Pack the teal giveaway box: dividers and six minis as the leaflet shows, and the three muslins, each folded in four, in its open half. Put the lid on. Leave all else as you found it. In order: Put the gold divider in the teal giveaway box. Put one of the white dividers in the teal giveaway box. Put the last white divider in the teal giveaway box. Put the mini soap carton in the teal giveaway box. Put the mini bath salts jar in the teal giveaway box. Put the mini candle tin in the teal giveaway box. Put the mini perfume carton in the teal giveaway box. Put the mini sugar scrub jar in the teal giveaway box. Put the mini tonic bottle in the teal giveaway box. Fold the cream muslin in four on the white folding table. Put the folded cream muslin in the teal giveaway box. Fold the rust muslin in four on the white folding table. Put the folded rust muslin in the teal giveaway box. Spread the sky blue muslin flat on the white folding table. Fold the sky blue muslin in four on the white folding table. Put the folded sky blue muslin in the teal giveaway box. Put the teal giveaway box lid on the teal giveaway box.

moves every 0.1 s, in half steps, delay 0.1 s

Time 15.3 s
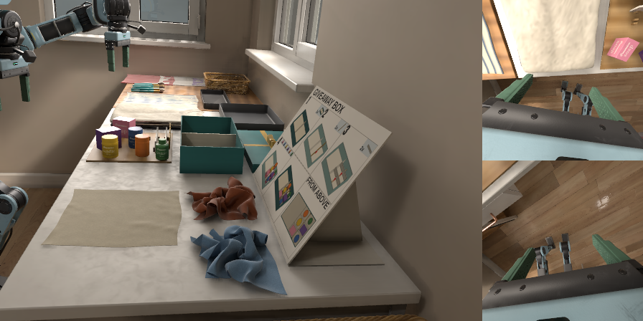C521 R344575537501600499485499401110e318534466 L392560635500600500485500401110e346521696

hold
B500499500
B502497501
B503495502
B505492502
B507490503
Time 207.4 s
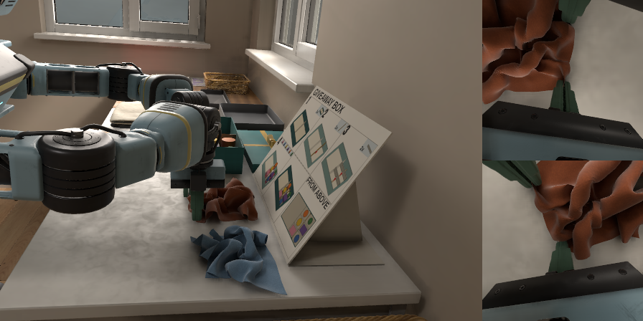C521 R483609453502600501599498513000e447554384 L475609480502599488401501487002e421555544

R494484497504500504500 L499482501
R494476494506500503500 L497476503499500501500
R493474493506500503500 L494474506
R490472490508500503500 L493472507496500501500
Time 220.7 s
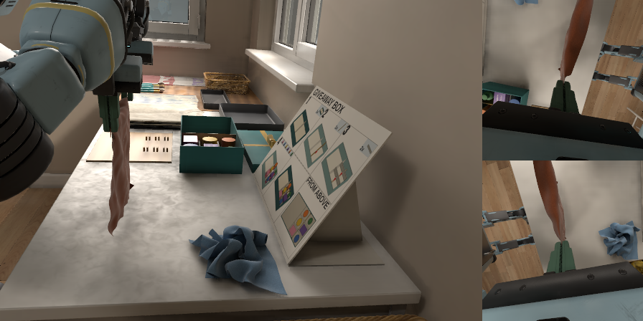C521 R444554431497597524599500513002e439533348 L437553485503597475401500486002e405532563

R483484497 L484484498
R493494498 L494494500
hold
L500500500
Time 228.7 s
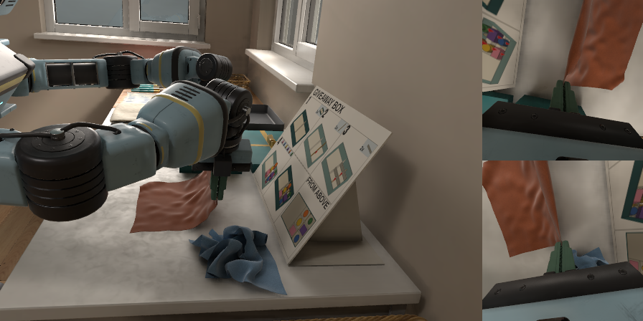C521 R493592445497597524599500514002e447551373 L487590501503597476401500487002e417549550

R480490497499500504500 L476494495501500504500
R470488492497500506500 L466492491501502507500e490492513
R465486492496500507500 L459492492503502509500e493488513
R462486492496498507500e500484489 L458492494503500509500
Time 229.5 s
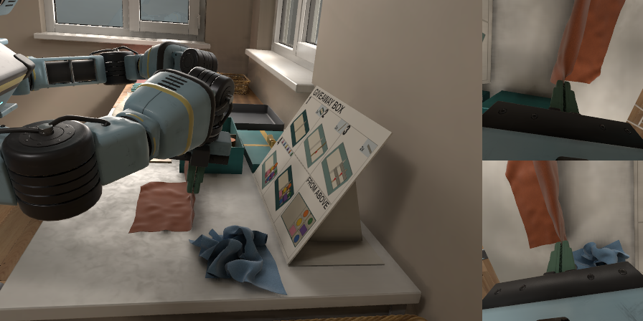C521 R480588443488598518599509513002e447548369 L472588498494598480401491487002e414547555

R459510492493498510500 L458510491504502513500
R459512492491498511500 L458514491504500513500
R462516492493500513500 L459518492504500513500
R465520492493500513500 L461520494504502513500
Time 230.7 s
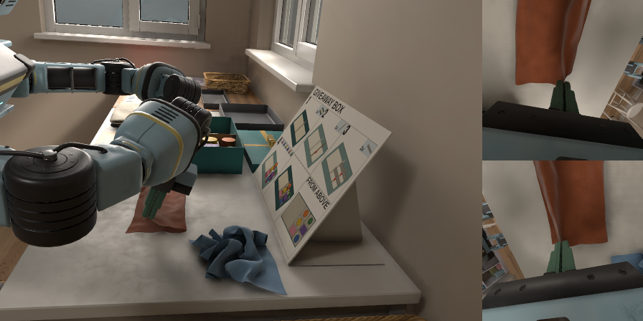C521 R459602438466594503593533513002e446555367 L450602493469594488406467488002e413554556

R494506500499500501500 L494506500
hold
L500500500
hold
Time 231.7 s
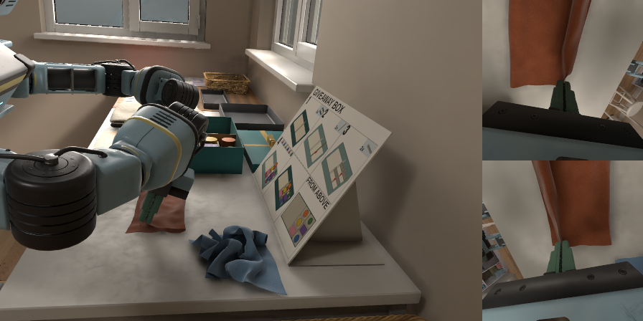C521 R458604438467594502594532513002e446557367 L449604493469594490406468488002e413555556

R497514500497498486500 L497514500506500489500
R499514499498498483500 L500514500507500485500
R503514500498500477500 L503514500509500478500
R506514500498500472500 L506512500508502473500
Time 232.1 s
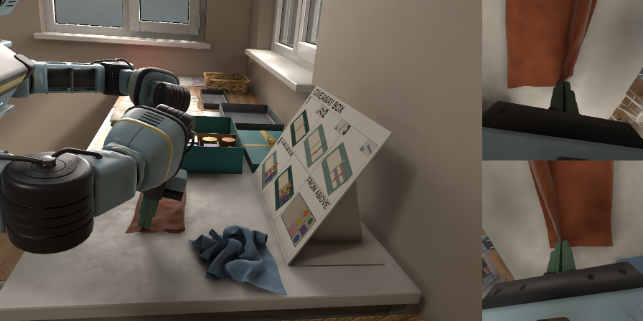C521 R457607438478598500597522513002e446557365 L448607493478597494403478486002e412555557

R506508500499500476500 L506508500506502477500
R503504500499500484500 L504504501505500485500
R503504500499500493500 L503502500
hold
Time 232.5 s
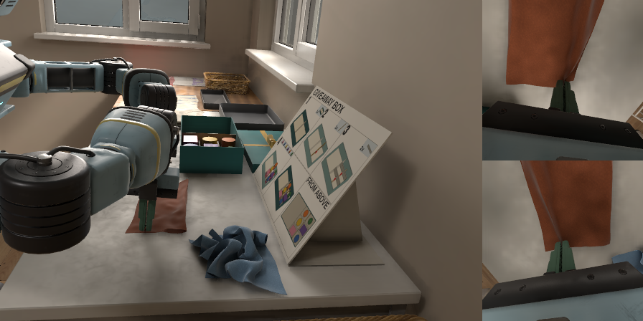C521 R458609438492600499599508513002e446556363 L449608493492600499401492487002e411554559

hold
hold
R496500499500500500524 L497502500501500499524
R493500498 L493502501
R493498498 L492500500
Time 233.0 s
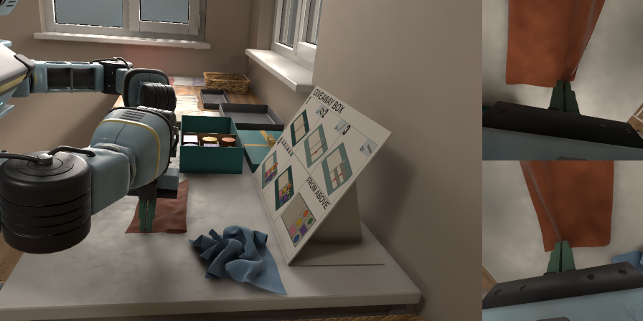C521 R458609438493600499599507513002e446556363 L449608493493600499401493486003e411554559

L496498499
hold
L500498500
hold
hold
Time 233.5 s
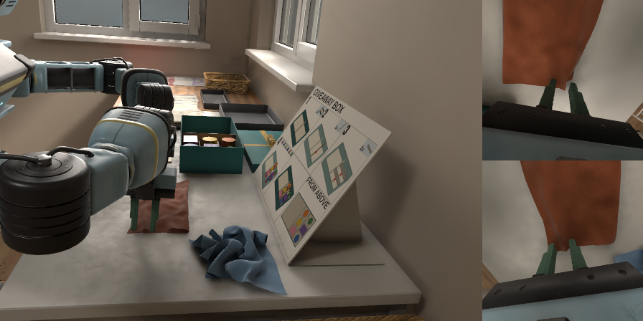C521 R457609438493600499599507513026e446556363 L448608493493600500401493486026e410554560

R500496500 L500496500
R499490499500500497500 L500490500
R497480497 L499482501500500497500
R497472494500500497503 L500476503499500496503
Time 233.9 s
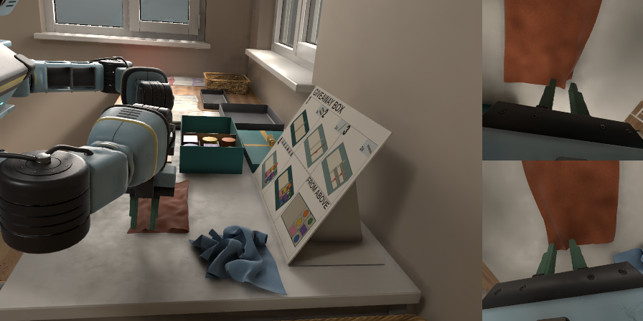C521 R457608438494600499599506513026e446555363 L448607493493600499401493486026e410554560

R500468492500500497500 L501470501499498496500
R500468489500498494500e497474489 L501468499500496497500
R502466484 L503468494501484496500
R503464480500500497500 L504468493501470496503
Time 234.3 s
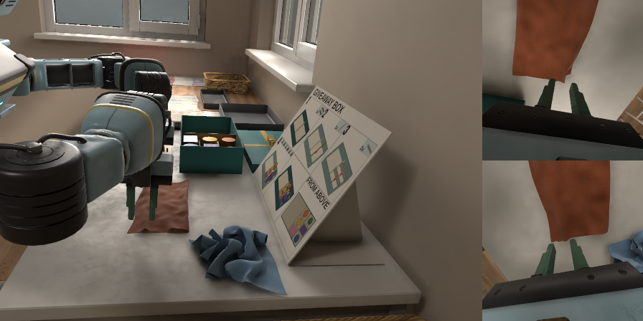C521 R457600436497600499599503514029e445551361 L448600493497600499401497484029e410551560

R503464477 L507470490501464499500
R505464476500500497500 L509468489501464499500e509476489
R505468476500500497500 L510470487500464497500
R505470476500500497500 L509474486500464497503
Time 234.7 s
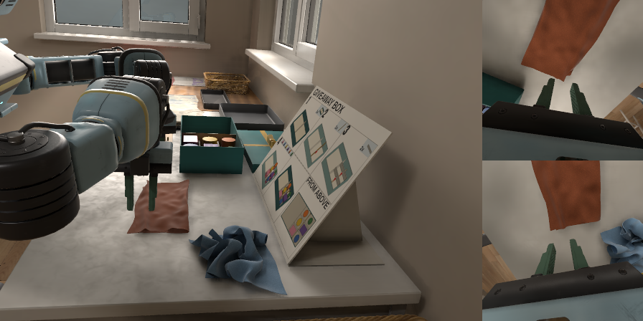C521 R458593431499600500599501514029e444547357 L450594491499600500409499459032e411547559

R508474476 L509480486501464499500
R508480476 L509484483500464500500
R509486478 L510488482500464500500
R509488478 L510492482500464500500
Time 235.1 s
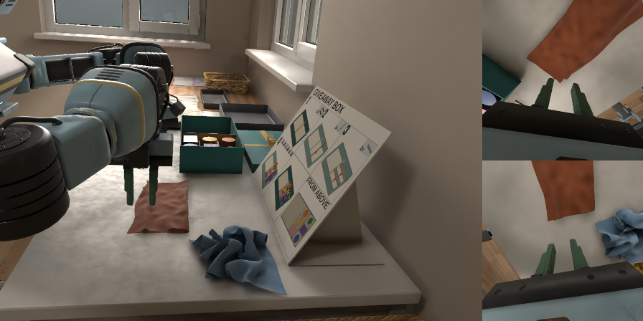C521 R459588426500600500599500514029e443545352 L452590488500600500423500436035e413544556

R509490478 L509496480500464500500
R509490478 L507496479500464500503e512486480
R509490478 L507496479500464500500e512488480
R509490478 L509494480500464500500
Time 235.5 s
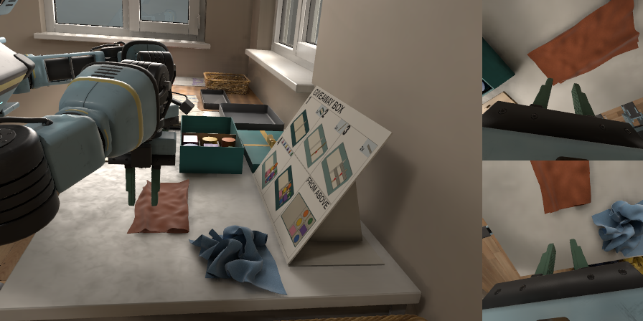C521 R461586422500600500599500514029e441544349 L454589484500600500441500419038e416543552

R509492478 L510494479500464500500
R507490479 L510494479500466500500
R509490478 L509496480500466500500
R509490478 L509496480500464500503
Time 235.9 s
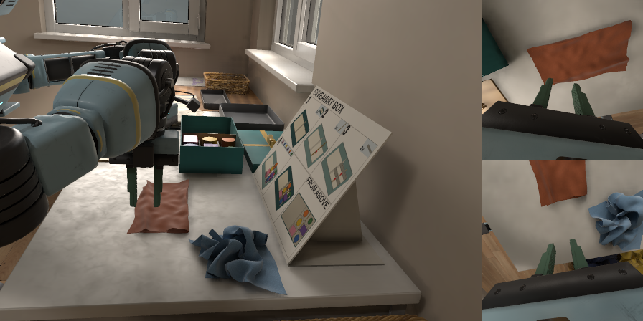C521 R463584417500600500599500513029e440544345 L456587480500600500464500407038e419542548

R507492479e492490486 L509496480500464500500
R507492482 L509496483500468500500
R506492486 L507496487499476499500
R504496490 L503498492499486499500
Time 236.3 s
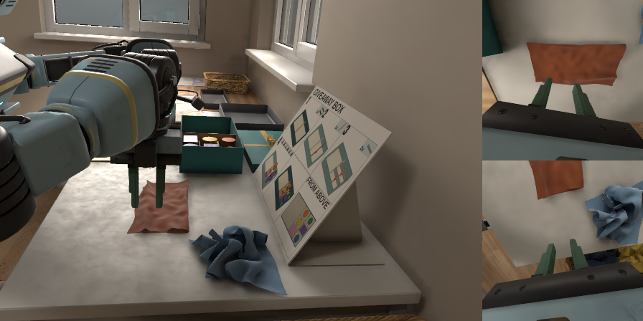C521 R465582412500600500599500514029e438542342 L457586476500600500489500401041e421541544

L501500496500494500500
hold
hold
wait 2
L500506497500498500500
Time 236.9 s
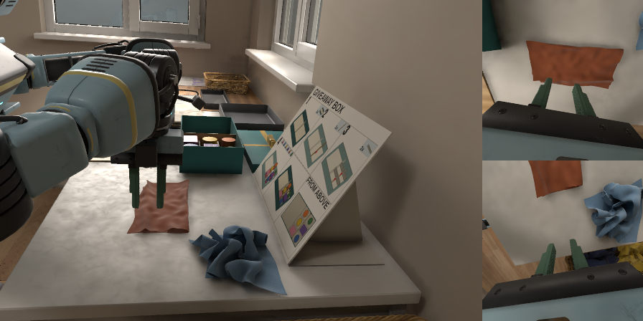C521 R465581411500600500599500514029e438542341 L458586475500600500496500400041e421541543

L503514492500494500500e503502494
L506528486500492500500e506506489
L509540480501488499500
L509548478501486499500
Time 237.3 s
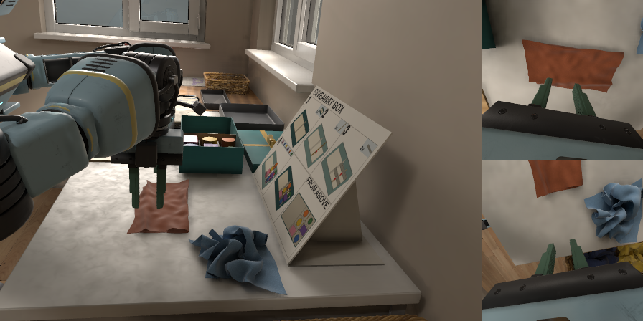C521 R465581411500600500599500514029e438542341 L459590473500600500501500400041e422541542

R500500500 L510548479500486500500
L507546482500488500500
L506542486500490500500
R500500500501500499500 L503536489
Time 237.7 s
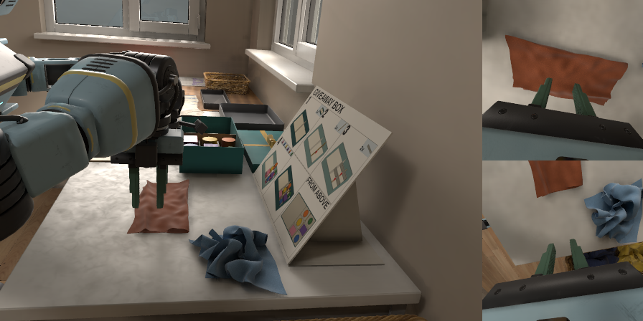C521 R465581411500600500599500513029e438542341 L461599469500600500509500400041e424546537

L502532493
L501528496
L501522499
L500516500e500502500
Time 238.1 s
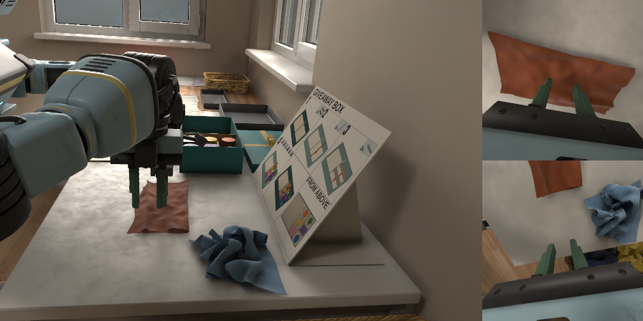C521 R465581411500600500599500513029e437542341 L461607467500600500512500401041e425551536

L500514500
L500508500
L500506500
hold
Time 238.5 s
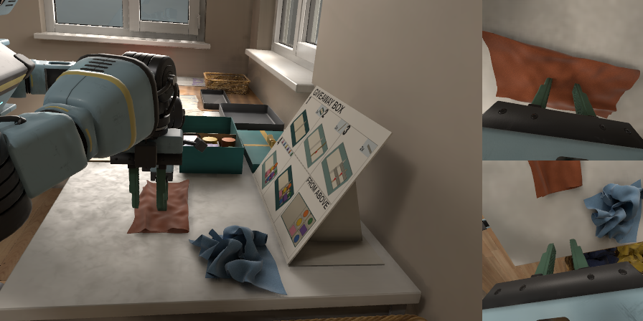C521 R465581411500600500599500514029e437542341 L461609467500600500512500401041e425551535

hold
L500504500500500500495
hold
L500504500500500500495
hold
L499504501500500500495
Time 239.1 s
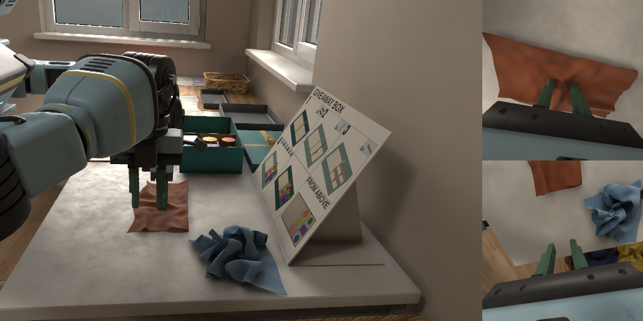C521 R465581411500600500599500513029e437542341 L461609467500600500512500401032e425551536

hold
L500504500500500500495
hold
L500504500501500501495
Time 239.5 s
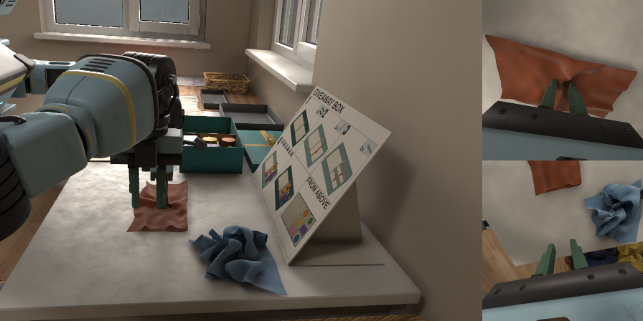C521 R465581411500600500599500514029e437542341 L461609467501600500512500401022e425551536

hold
L499504501500500500495
hold
L500504500500500500496
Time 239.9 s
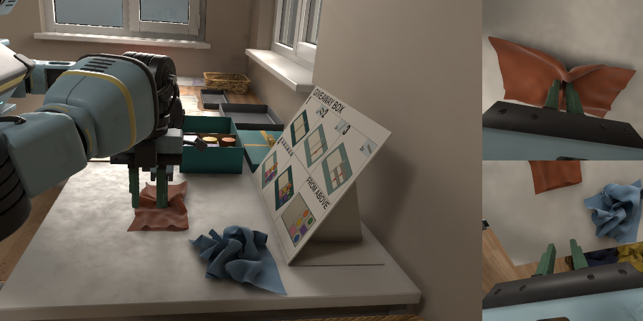C521 R465581411500600500599500513029e437542341 L461609467500600500512500401013e425551536

hold
L500504500501500501497
hold
L499504501500500500497
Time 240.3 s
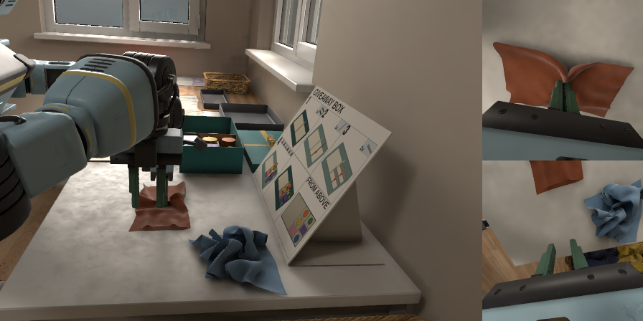C521 R465581411500600500599500514029e437542341 L461609467500600500512500401002e425551535

hold
hold
L500504500500500500505
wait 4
L499500501
L499496501500500503500
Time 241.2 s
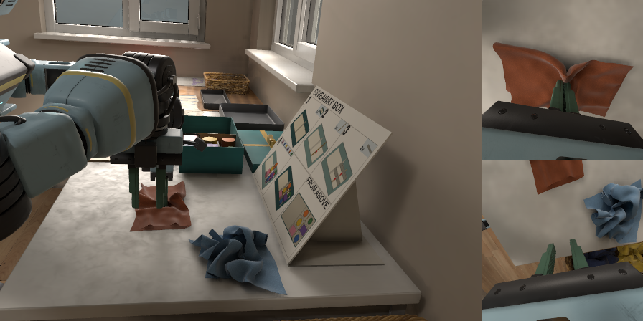C521 R465581411500600500599500514029e437542341 L461609467501600500512500401002e425551536

L500486500
L499476499
L499474499
L500474500
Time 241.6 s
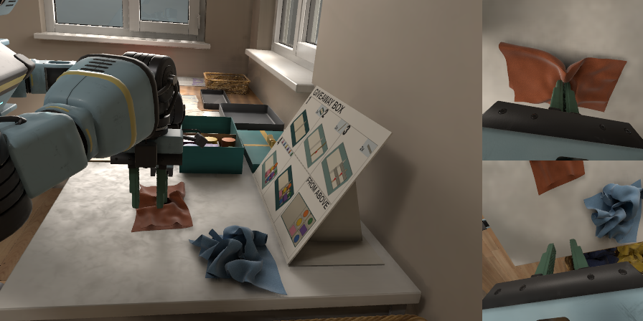C521 R465581411500600500599500514029e437542341 L461606467500600500512500401002e425550536

L500480500
L500488500
hold
hold
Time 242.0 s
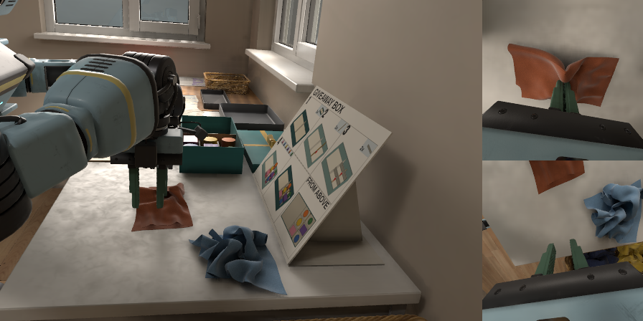C521 R465581411500600500599500514029e437542341 L461602467500600500512500401002e425548536

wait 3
L500496500500500500506
L500492500
L501484499
L501480499
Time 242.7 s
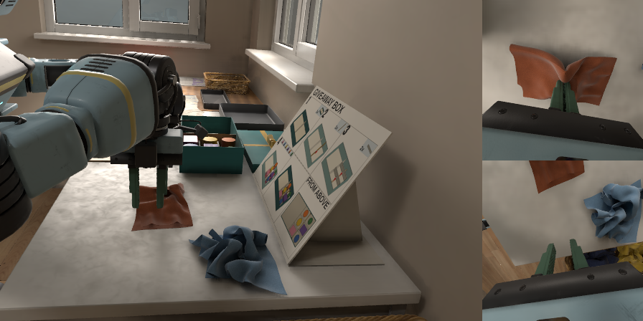C521 R465581411500600500599500514029e437542341 L461602467500600500512500401002e425548536

L500476500
L500478500
L500482500
L500490500
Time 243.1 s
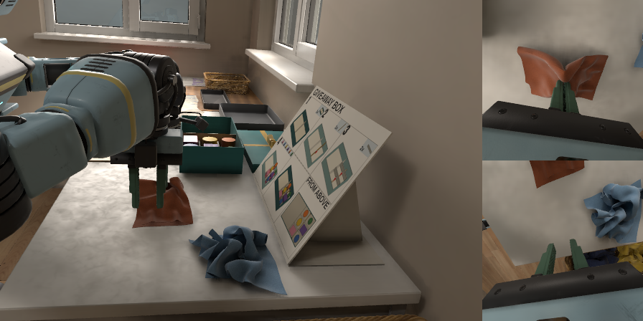C521 R465581411500600500599500514029e437542341 L461597467500600500512500401002e425546535

hold
L500498500
hold
hold
hold
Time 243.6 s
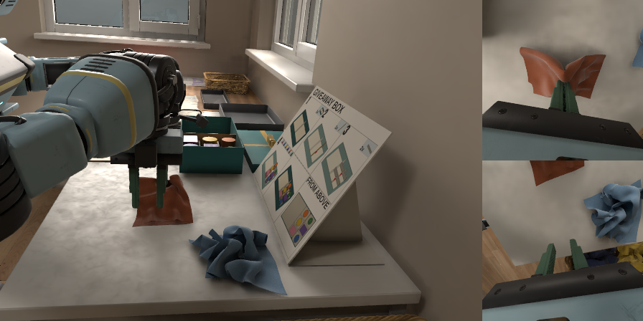C521 R465581411500600500599500514029e437542341 L461595467500600500512500401002e425545535

L500494500500498500500e499490501
L501484501
L501470501500496500500
L500460503
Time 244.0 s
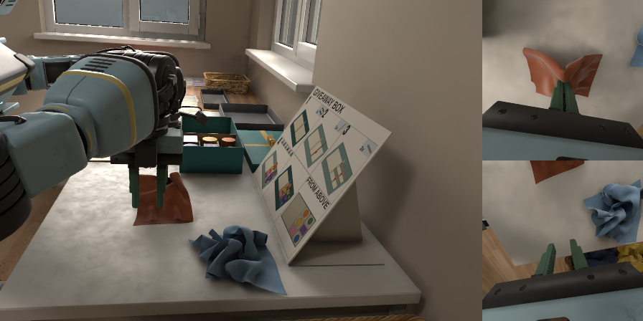C521 R465581411500600500599500514029e437542341 L461593467500600500513500401002e425543535

L501454504500494500500
L500450506500494500500
L500450508500494500500
L500450514499494499500
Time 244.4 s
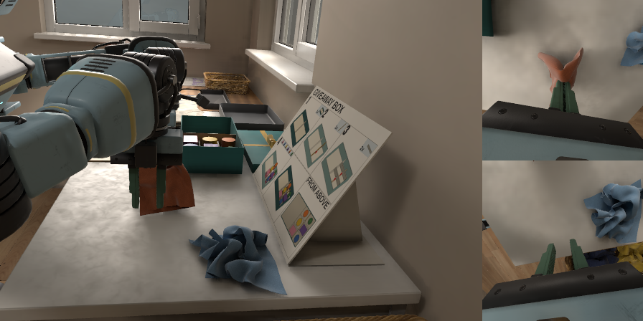C521 R465581411500600500599500514029e437542341 L461583468500600500517500401002e424539535

L501450524499484499500e488470520
L501450535500476497500
L499450545500470497500
R500500500 L500452552499468496500
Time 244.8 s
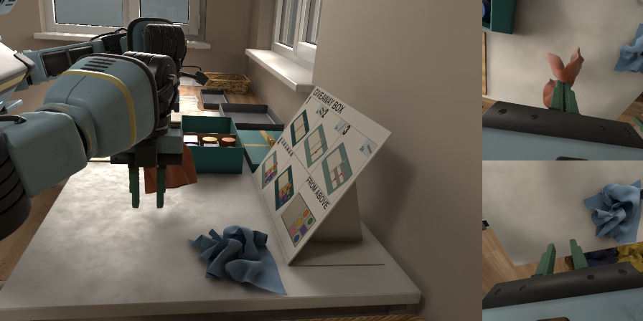C521 R465581411500600500599500514029e437542341 L461572474502600500530499404002e422533539

L500454558499468496500
L503458561501468496500
L504466568500468494500
L508472575499468493500e464486549
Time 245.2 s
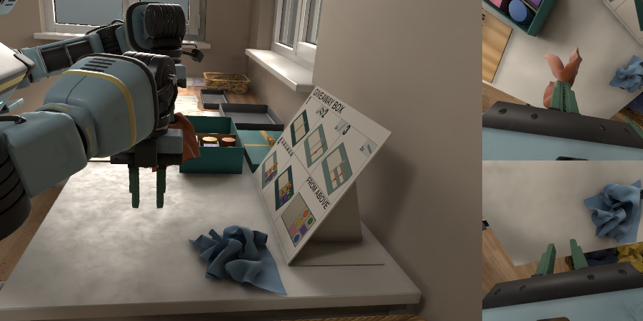C521 R465581411500600500599500514029e437542341 L462563486505600500552498414002e417529547

L511480584497466491500
L512484588497466491500
L514488589497468491500
L514488589497468491500
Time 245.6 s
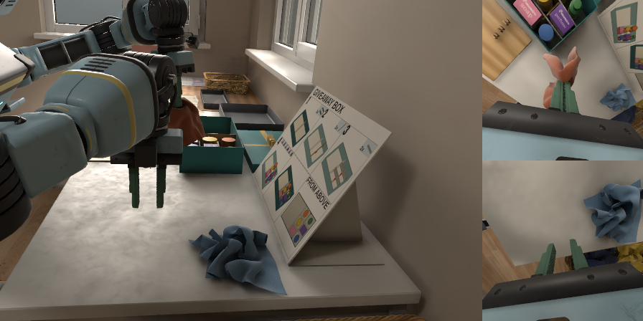C521 R465581411500600500599500514029e437542341 L464559504511599500571492430002e408528558

L512488591496466490500
L512488591496466490500e460502539
L517490589499466490500e463502533
L519492587497468491500e470504526
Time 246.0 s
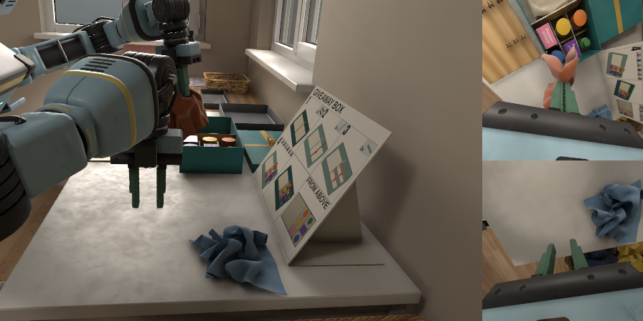C521 R465581411500600500599500514029e437542341 L467556524518598501585485449002e400529567

L524496583496470490500e473508524
L527498580496474490500e477510519
L530500577495474489500e480508517
L530502574493474490500
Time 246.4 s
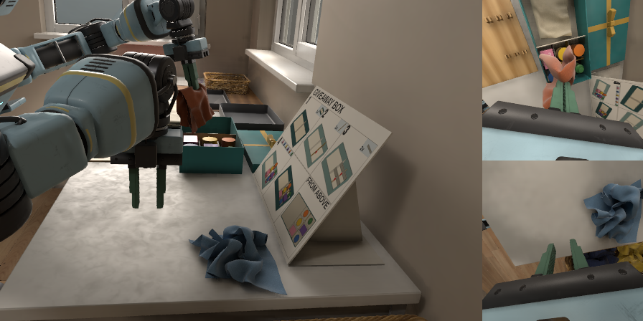C521 R465581411500600500599500513029e437542341 L472555542525597502592477469002e394531572

L531502576493474490500
L532502574493476490500
L531502576495476489500
L531502576496474490500
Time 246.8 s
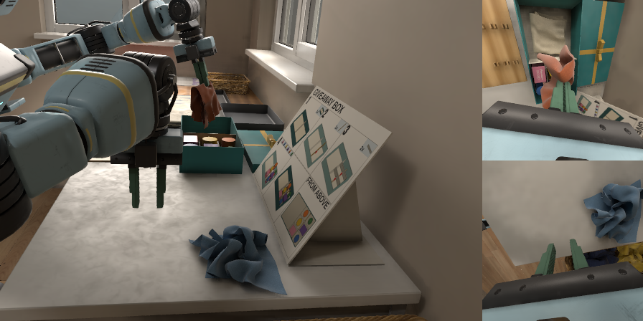C521 R465581411500600500599500513029e437542341 L478556558531595502594469488002e391533574

L533502571496474490500
L537504564495476489500e507500496
L538506557496482490500e511500492
L540506550497490491500e517498486
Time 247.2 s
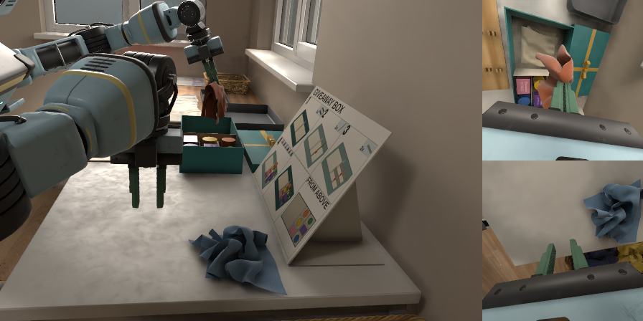C521 R465581411500600500599500514029e437542341 L485556573537593505592463507002e392534574

L542510540499494493500
L539510532500494494500
L531508523500496494500
L520504515
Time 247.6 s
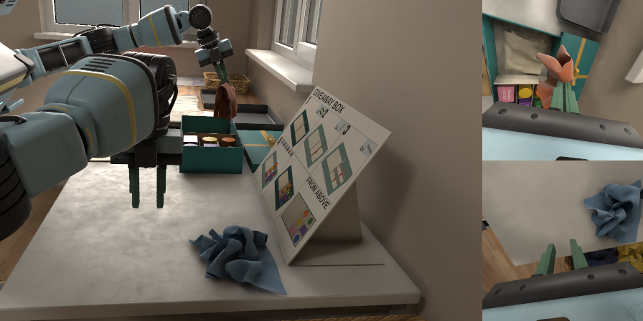C521 R465581411500600500599500514029e437542341 L493558580541591505590459511002e397534570

L510500507
hold
hold
hold
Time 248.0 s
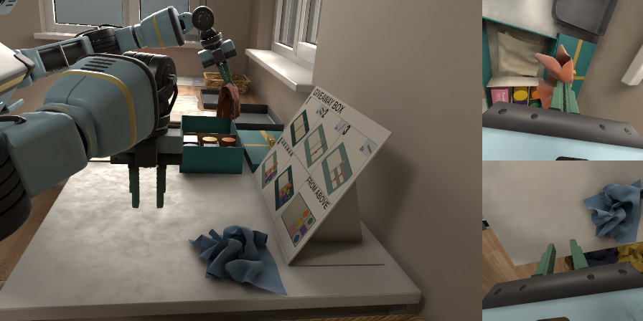C521 R465581411500600500599500514029e437542341 L495559582542591506590457512002e400534568

hold
hold
hold
hold
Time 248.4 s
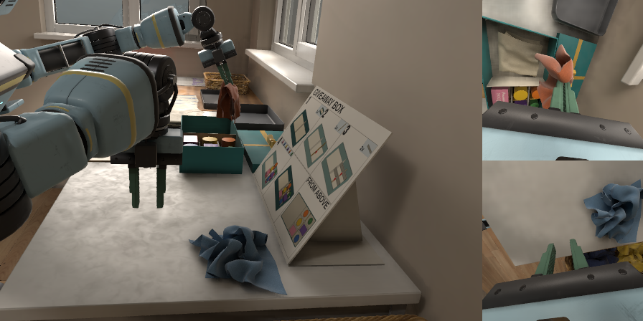C521 R465581411500600500599500514029e437542341 L495559582542591506590457512002e399534568

hold
hold
hold
L506504500
L511508500500500497500
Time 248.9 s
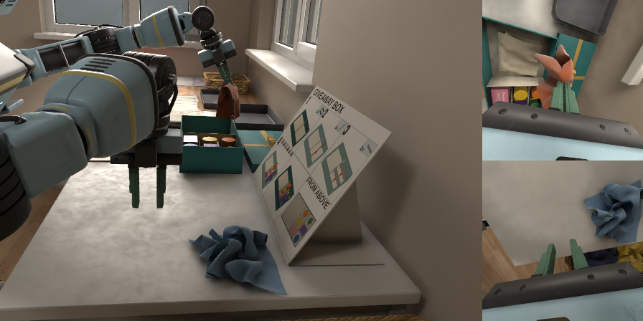C521 R465581411500600500599500514029e437542341 L495559582542591506590457512002e399534568

L521516502500498494500
L528522503500498492500
L530528502500500492500
L525530503502500493500
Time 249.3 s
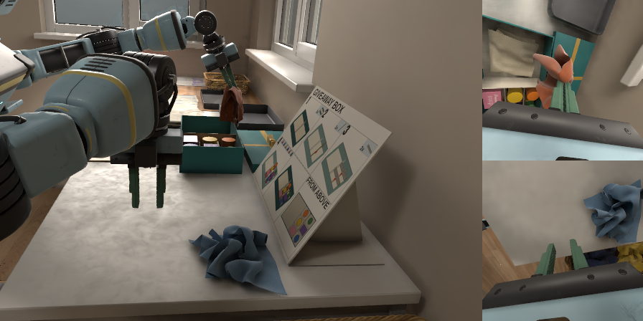C521 R465581411500600500599500513029e437542341 L499562583545589506588454513002e401535567

L520534503
L511536500
L503538500
L494536503500500503500
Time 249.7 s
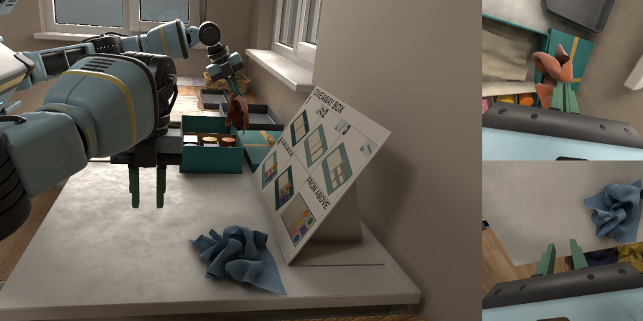C521 R465581411500600500599500513029e437542341 L504569583548588506587452512002e403539566

L486534500499500504500
L479530495500500506500
L472528497498500507500
L468526495497500508500e477506519
